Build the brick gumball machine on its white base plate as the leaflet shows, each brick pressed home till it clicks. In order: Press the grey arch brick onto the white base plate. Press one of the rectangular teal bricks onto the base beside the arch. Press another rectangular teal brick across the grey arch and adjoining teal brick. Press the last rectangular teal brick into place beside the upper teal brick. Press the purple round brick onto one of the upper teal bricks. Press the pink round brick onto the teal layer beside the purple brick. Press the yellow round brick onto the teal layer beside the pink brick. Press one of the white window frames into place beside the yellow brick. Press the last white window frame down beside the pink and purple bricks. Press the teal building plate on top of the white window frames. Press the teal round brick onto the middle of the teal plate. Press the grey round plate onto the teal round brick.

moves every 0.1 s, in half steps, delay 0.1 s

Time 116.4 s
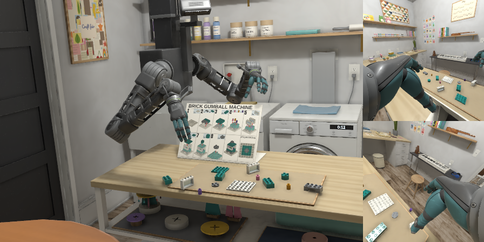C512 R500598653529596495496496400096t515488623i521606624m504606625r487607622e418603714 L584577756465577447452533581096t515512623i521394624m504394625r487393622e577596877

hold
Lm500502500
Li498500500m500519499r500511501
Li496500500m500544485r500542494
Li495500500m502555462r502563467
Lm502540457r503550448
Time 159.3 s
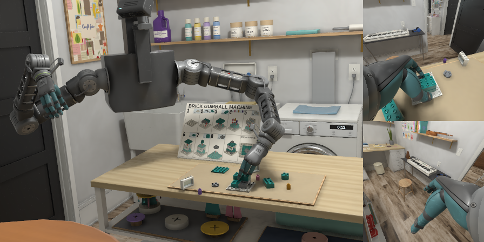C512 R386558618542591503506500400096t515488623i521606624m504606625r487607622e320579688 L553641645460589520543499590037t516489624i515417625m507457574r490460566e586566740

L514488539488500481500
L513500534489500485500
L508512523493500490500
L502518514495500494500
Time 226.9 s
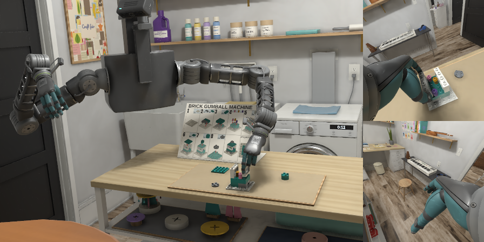C512 R386558618542591503506500400096t515488623i521606624m504606625r487607622e320579688 L557635640479597509540501592040t514492624i515418625m507456563r490458556e588556740

L499504501
L501502501
L501502504
L500502503t502485499m500499499r499499499
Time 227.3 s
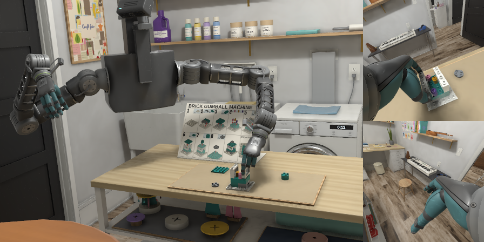C512 R386558618542591503506500400096t515488623i521606624m504606625r487607622e320579688 L556636640479597508540501592040t514492624i515418625m507456563r490458556e588556740

L499502501
hold
L499502499
hold
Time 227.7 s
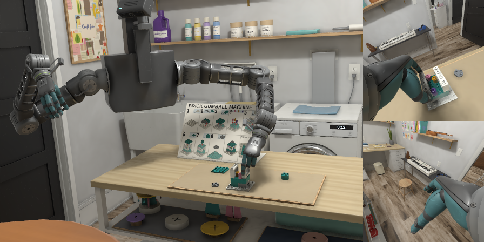C512 R386558618542591503506500400096t515488623i521606624m504606625r487607622e320579688 L556636640479597508540501592040t515492624i515418625m507455562r489457555e588556740

L500502497
hold
L501502499
L501502501
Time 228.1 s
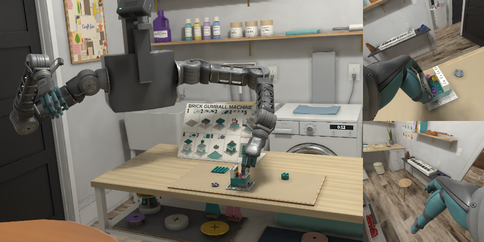C512 R386558618542591503506500400096t515488623i521606624m504606625r487607622e320579688 L556636640479597509540501592040t515492624i516418625m507455562r489457555e588556740

hold
L500504503
hold
L499504501
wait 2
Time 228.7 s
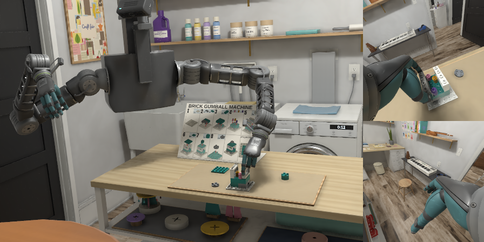C512 R386558618542591503506500400096t515488623i521606624m504606625r487607622e320579688 L556636640479597508540501592040t516492624i516418625m507455562r489457555e588556740

L500500500
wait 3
Lt500491500i500509500
L499502501t500499500i500502500
L500504503t500502500i500498500
Lt500504500i500496500
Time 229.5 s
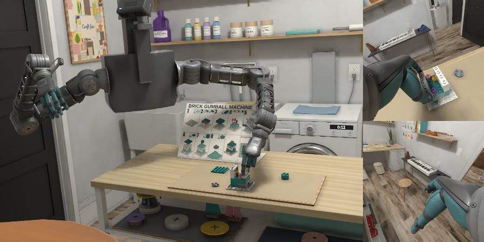C512 R386558618542591503506500400096t515488623i521606624m504606625r487607622e320579688 L556636640479597508540501592042t515493624i515417625m507455562r489457555e588556740

Lt500505500i500493500m500501502r500501502
Lt500503500i500494500m500501506r500501505
Lt500501500i500497500
Lm500500506r501501505
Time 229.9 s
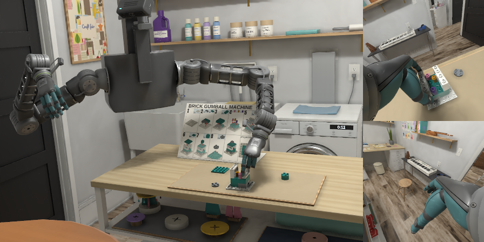C512 R386558618542591503506500400096t515488623i521606624m504606625r487607622e320579688 L556637640479597508540501592049t515497624i515410625m507456566r489458559e588556740

L499492499501500499500t500499500m500500506r501501505
L499478499r500501504
L501464501503500497500m500500503r500501503
L507458513506500497500r500501502
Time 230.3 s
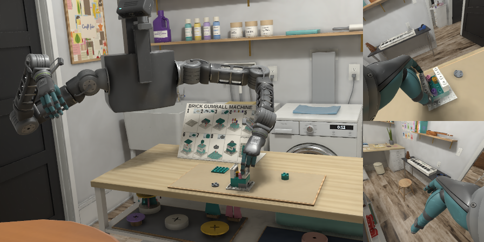C512 R386558618542591503506500400096t515488623i521606624m504606625r487607622e320579688 L556634640479597509540500592048t515496624i515410626m507456573r490459564e588556740

L510460526506500497500
L516476537506500497500
L517492542506500497500
L514504536
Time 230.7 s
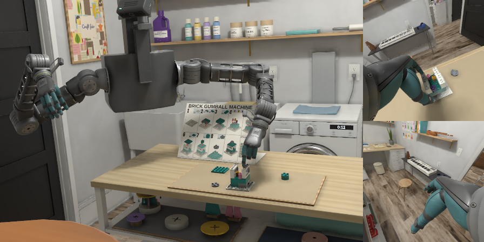C512 R386558618542591503506500400096t515488623i521606624m504606625r487607622e320579688 L559628646482597513539495592048t515496624i515410626m507456574r490460566e589553745

L509510524503500500500
L502518514
L500526511
L495532513i500503500
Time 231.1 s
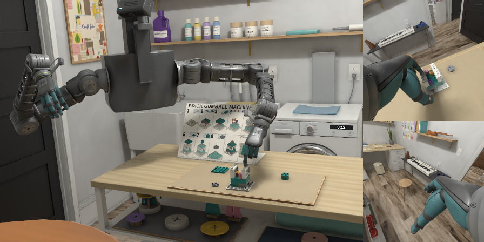C512 R386558618542591503506500400096t515488623i521606624m504606625r487607622e320579688 L561629650482597513539495592050t515496624i515407625m507456574r490460566e589552750

L495532515
L495534515i499504501
L495530513i499505501
L497520508i499506501
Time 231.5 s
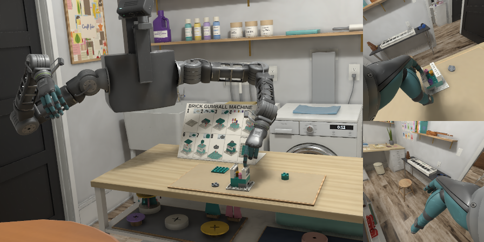C512 R386558618542591503506500400096t515488623i521606624m504606625r487607622e320579688 L561630650481598510539498592050t515496624i516407625m507456574r490460566e589552751

L498508504i499507501
L499496501
L499488499i499508501
L500488497
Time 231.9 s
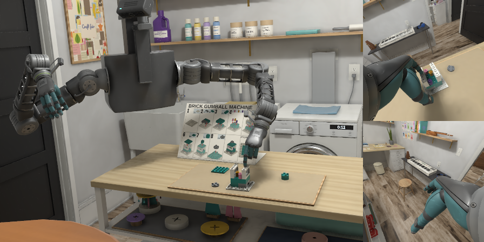C512 R386558618542591503506500400096t515488623i521606624m504606625r487607622e320580688 L560629650481597513539495592047t515496624i515412626m507456574r490460566e589552750

Li500498500
hold
Li501496500
hold
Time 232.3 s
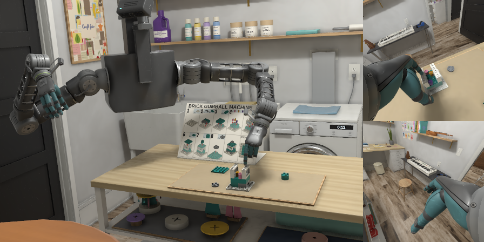C512 R386558618542591503506500400096t515488623i521606624m504606625r487607622e320579688 L560628650482597515539494592048t515496624i515411626m507456574r490460566e589552750

Lt499501500i500497500
Lt500505501i500493500
Lt500511500i500488499
Lt500513499i500488498
Lt500510498i500492498
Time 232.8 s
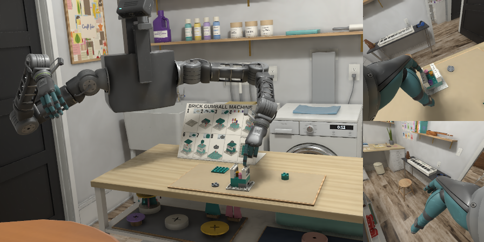C512 R386558618542591503506500400096t515488623i521606624m504606625r487607622e320579688 L560628650482597515539494592062t515504625i515400625m507456574r490460566e589552750

hold
hold
hold
L491498519499502499500t500494501i500503501
L480494543497502497500t500485501i500511502
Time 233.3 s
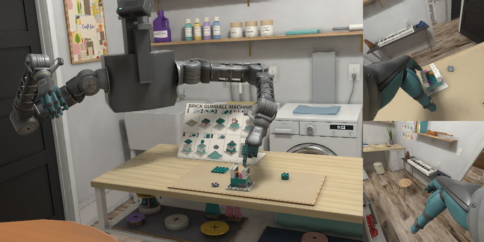C512 R386558618542591503506500400096t515488623i521606624m504606625r487607622e320579688 L560628650482597515539494592072t515512623i515395624m507456574r490460566e589552750

L469490567493504495500t500485499i500511502
L462488579492504494500t500488495i500513497
L457488583492506494500t500489488i500510493
L456492585493504495500t500489484i500511485
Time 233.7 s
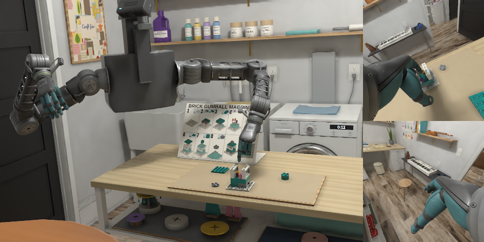C512 R386558618542591503506500400096t515488623i521606624m504606625r487607622e320579688 L555626661485598511541496591048t515495623i515408625m507456574r490460566e588549761

L457498586493504495500t501490488i501511485
L457504586493504495500t500495493i501510490e474478581
L457512586493506495500i501503496e472482575
L459522579493506495500t500497499i500503499
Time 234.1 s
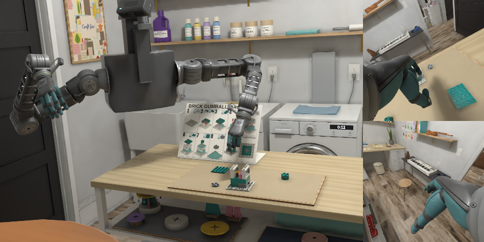C512 R386558618542591503506500400096t515488623i521606624m504606625r487607622e320580688 L547625678489599506544499590027t516482607i516424608m507456574r490460566e584544778

L464542567494504497500i500502499
L470564555496502498500i500502500
L477572535496502498500t500498500i500503500r500500499
L487568518t500501500i500500501r500500501
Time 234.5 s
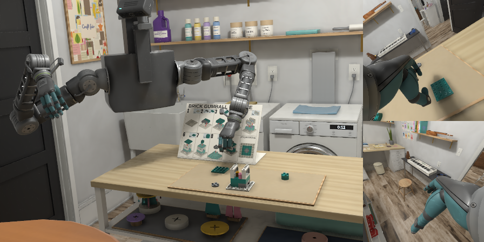C512 R386558618542591503506500400096t515488623i521606624m504606625r487607622e320579688 L540633692492600502546502589023t516480606i517427607m507456574r490460566e580541787

L494558505t501500500i500499500r500500501
L497542503
L499524501
Lr500500499
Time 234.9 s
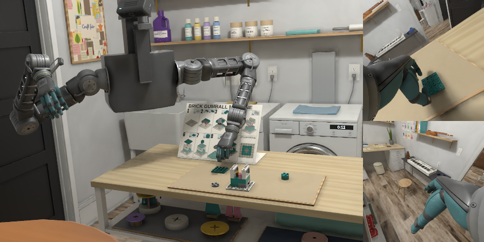C512 R386558618542591503506500400096t515488623i521606624m504606625r487607622e320579688 L538645695493600501547503588023t517479606i517427608m507456574r490460567e583544781

hold
hold
L494512503
L490526504
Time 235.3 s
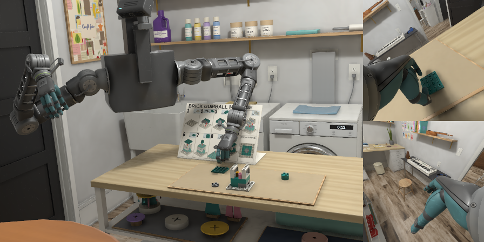C512 R386558618542591503506500400096t515488623i521606624m504606625r487607622e320579688 L538646695493600501547502588023t517479606i517427607m507456574r490460566e583544781

L488536505
L491534505
L496528504
L499520501
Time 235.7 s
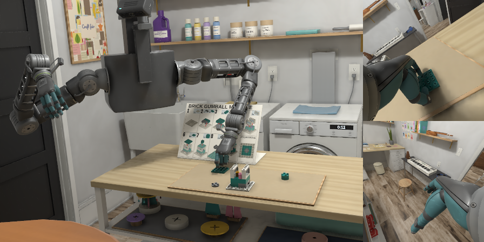C512 R386558618542591503506500400096t515488623i521606624m504606625r487607622e320579688 L536652696493600501547502588023t517479606i517427607m507456574r490460566e584547777

L500512500
hold
hold
Lt500494500i500505501
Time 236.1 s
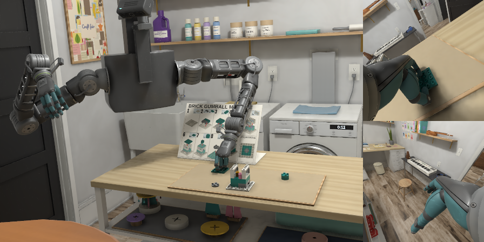C512 R386558618542591503506500400096t515488623i521606624m504606625r487607622e320579688 L536655696493600501547503588023t517479606i517427606m507456574r490460566e585548775

Lt501488500i501511501
Lt500493500
Lt500500499i500501499
Lt500498498i501503497m500500499r500500499
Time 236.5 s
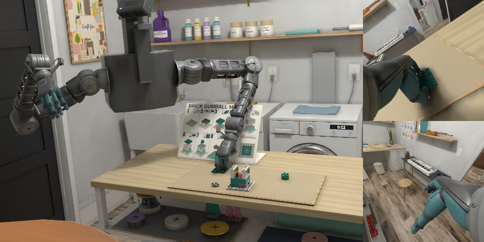C512 R386558618542591503506500400096t515488623i521606624m504606625r487607622e320579688 L536654696493600501547503588019t517477607i517430609m507456574r490460566e585548776

Lt500495498i501504497m500500497r500500497
L500500500
L500486494500498500500m500500497r500500497
L502468487m500500497r500500497
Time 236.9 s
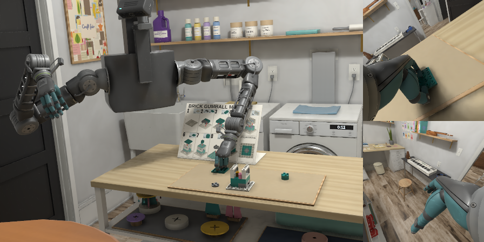C512 R386558618542591503506500400096t515488623i521606624m504606625r487607622e320579688 L536655696493600501547502588019t517477606i517429608m507456571r490460563e585548775

L507448466
L510436447m500500497r500500497
L510428428499498499500
L510424420m500500497r500499497
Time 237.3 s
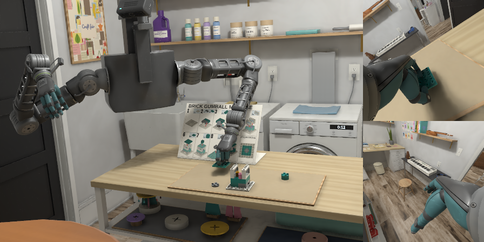C512 R386558618542591503506500400096t515488623i521606624m504606625r487607622e320579688 L537644688493600501546503589019t517477606i517429608m507456567r490460559e585546777

L512424416500498500500
L517426413m500500497r500499498
L523438407500498500500
L532456402
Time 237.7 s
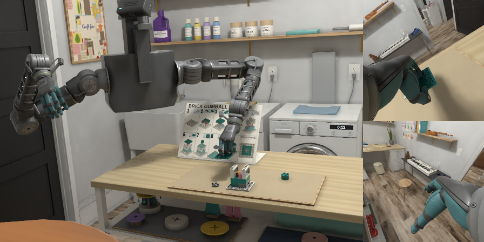C512 R386558618542591503506500400096t515488623i521606624m504606625r487607622e320579688 L540629671493600501545503589019t517477606i517429608m507456564r490459557e586547770

L539482404500496500500m500499499r500498499e514512424
L544504410e510510425
L542518425499496499500e505508432
L535524440
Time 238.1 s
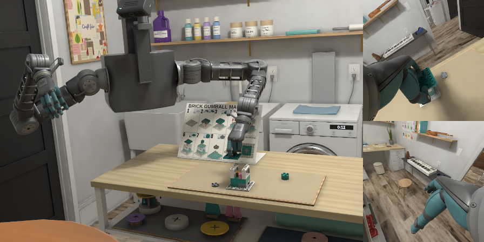C512 R386558618542591503506500400096t515488623i521606624m504606625r487607622e320579688 L547626652493600501543502590020t517477606i517429608m507455563r490457556e589550756

L524524461
L515522475500498500500
L507514490
L503506497
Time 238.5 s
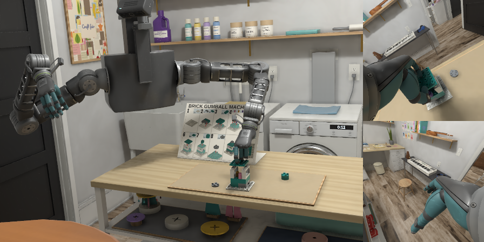C512 R386558618542591503506500400096t515488623i521606624m504606625r487607622e320579688 L552630645493600501542502591020t517477606i517429608m507455563r490457556e589551748

hold
hold
hold
L500504500
L500506500501500501500
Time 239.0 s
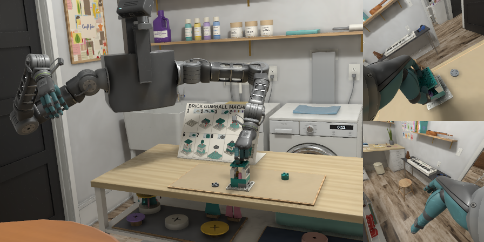C512 R386558618542591503506500400096t515488623i521606624m504606625r487607622e320579688 L552631644493600500542503591020t517477606i517429608m507455563r490457556e589552747

L500508500
L500506500
L499506501
L499504501
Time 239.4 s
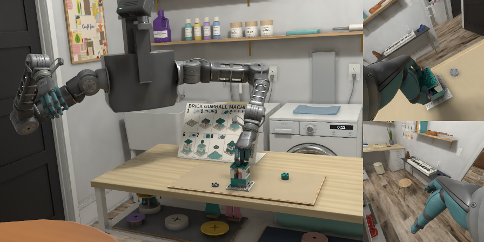C512 R386558618542591503506500400096t515488623i521606624m504606625r487607622e320579688 L552632645492600501542502591020t517477606i517429608m507455563r490457556e589552747

L500504500
L501502501
hold
L499502501
hold
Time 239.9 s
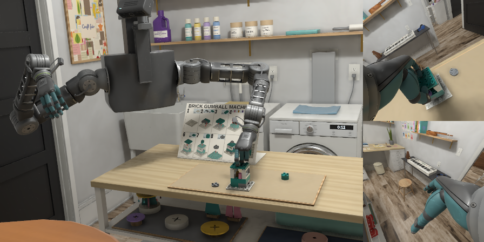C512 R386558618542591503506500400096t515488623i521606624m504606625r487607622e320579688 L552633645492600501542502591020t517477606i517429608m507455563r490457556e589552747

L497502500
L499502499
hold
L501502499
hold
L503502500
hold
L501504501
L500504503
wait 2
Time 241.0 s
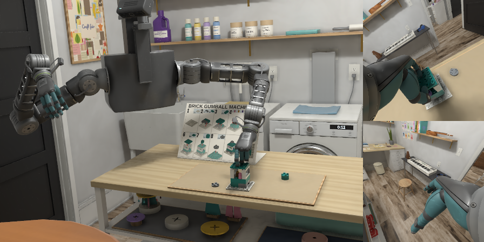C512 R386558618542591503506500400096t515488623i521606624m504606625r487607622e320579688 L552633645492600501542502591020t517477606i517429607m507455563r490457556e589552747

L500514506503500500500
L498524510504500499500
L498532513506500497500
L497540517509500497500t501497500i501506498
L496544520t501496500i501506500
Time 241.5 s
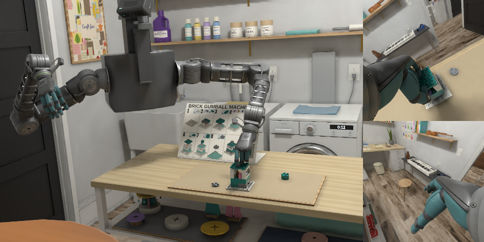C512 R386558618542591503506500400096t515488623i521606624m504606625r487607622e320579688 L552634645493600502542502591020t517476605i517429606m507455563r490457556e589553746

L496546523
L496548523506500500500
L495548524
L495548524513500496500
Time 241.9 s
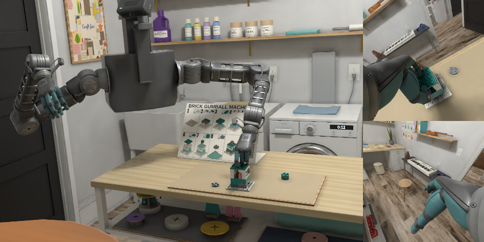C512 R387558617542591503506500400096t515488623i521606624m504606625r487607622e320579688 L552634645493600501542502591020t517476604i517428606m507455563r490457556e589553747

L495548521519500494500
L495548521520500495500
L496546523
L498536518508500500500
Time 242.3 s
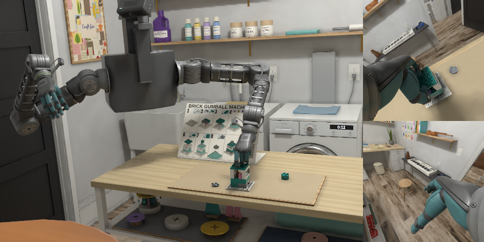C512 R387558617542591503506500400096t515488623i521606624m504606625r487607622e320580688 L552634645495600503542499591020t517476605i517428605m507455563r490457556e589553746

L498524513501500504500
L500510506500500506500
L500500500500500503500
L499500499
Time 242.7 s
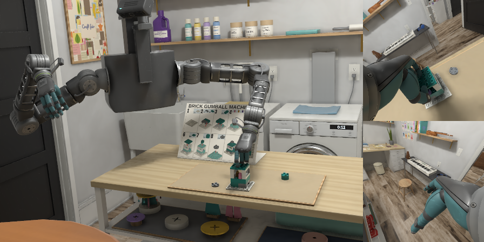C512 R386558618542591503506500400096t515488623i521606624m504606625r487607622e320580688 L552634645493600501542502591020t517476605i517428607m507455563r490457556e589553747

hold
hold
L500502500t500498499i500503499
Lt500500499i500499500
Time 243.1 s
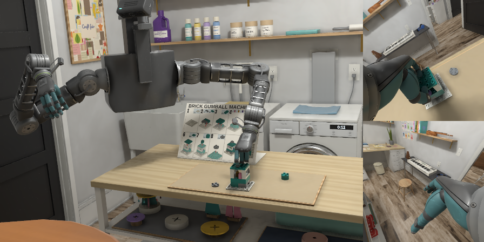C512 R386558618542591503506500400096t515488623i521606624m504606625r487607622e320579688 L552634645493600502542502591020t517477606i517429608m507455563r490457556e589553746

Lt500502500i500498500
Lt500503500i500497500
Lt500502500
hold
L500496500
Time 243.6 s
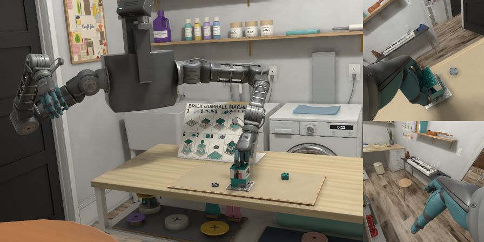C512 R386558618542591503506500400096t515488623i521606624m504606625r487607622e320579688 L552634645493600502542502591023t517479606i517427607m507455563r490457556e589553746

L500488500
L500478500m500500501r500501501
L500472500m500501505r500502505
L500470500t500500501m500501506r500503506
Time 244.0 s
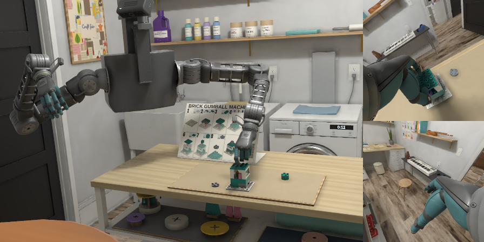C512 R386558618542591503506500400096t515488623i521606624m504606625r487607622e320579688 L552631645493600502542502591024t517479606i517426608m507455563r490457556e589552747

L500474500m500500506r500502506
L500484500m500500506r500501505
Lm500501505r500500504
hold
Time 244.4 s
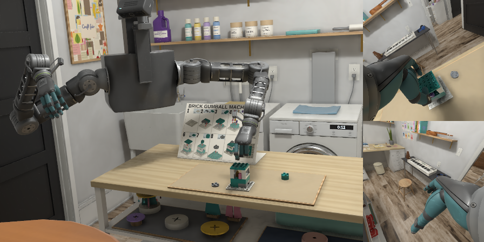C512 R386558618542591503506500400096t515488623i521606624m504606625r487607622e320579688 L552626645493600502542502591023t517479607i517426608m507456572r490460564e589551748

hold
L500500500t500501501i499499502
Lt500505508i498493510
Lt501515515i497481516
Lt500526515i499475513
Lt499525508i501481506
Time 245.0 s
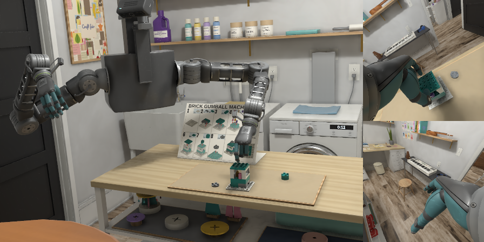C512 R386558618542591503506500400096t515488623i521606624m504606625r487607622e320579688 L552626645493600502542502591034t517486615i514417619m507457574r490460566e589551748

hold
Lt499506499i501495499
Lt499503499
hold
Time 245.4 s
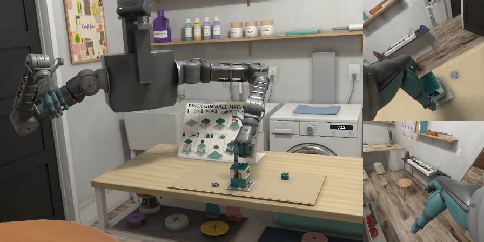C512 R386558618542591503506500400096t515488623i521606624m504606625r487607622e320579688 L552626645493600502542502591068t516510624i515397625m507457574r490460566e589551748

hold
L508498503500494503500t500483501i500511501
L517496506498486504500i500511502
L531496512498476507500t500485501i500513501
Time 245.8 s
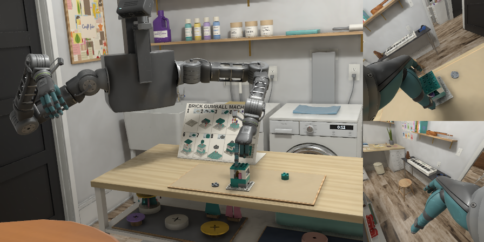C512 R386558618542591503506500400096t515488623i521606624m504606625r487607622e320579688 L553626645492600501540502592058t515502624i515402625m507457574r490460566e589551749

L538494517497470508500t500487500i500512500
L543494517497464508500t499487500i499511500
L545494519497462508500t500493500i500511500
L546494520498462510500t500497500i500505500
